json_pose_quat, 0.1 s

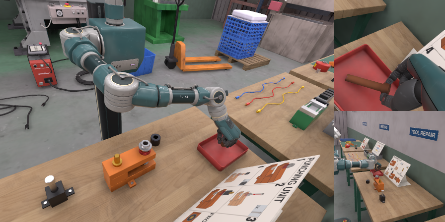R 605 230 71, -2 4 -100, 94 35 0, 8, tips 15 31 124, 15 63 125, 7 45 63, -10 43 56, -22 41 51. Base. Camera 832 -311 593, -60 52 -61, 57 81 14
{"arm": {"position": [0.605, 0.230, 0.071], "rotation": [0.019, -0.570, -0.821, -0.013], "gripper": 0.008, "thumb": [0.015, 0.031, 0.124], "index": [0.015, 0.063, 0.125], "middle": [0.007, 0.045, 0.063], "ring": [-0.010, 0.043, 0.056], "little": [-0.022, 0.041, 0.051]}, "base": [0.000, 0.000, 0.000]}

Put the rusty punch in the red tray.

{"arm": {"position": [0.609, 0.218, 0.047], "rotation": [0.006, -0.571, -0.821, -0.001], "gripper": 0.000, "thumb": [0.016, 0.043, 0.121], "index": [0.017, 0.051, 0.122], "little": [-0.021, 0.041, 0.052]}}
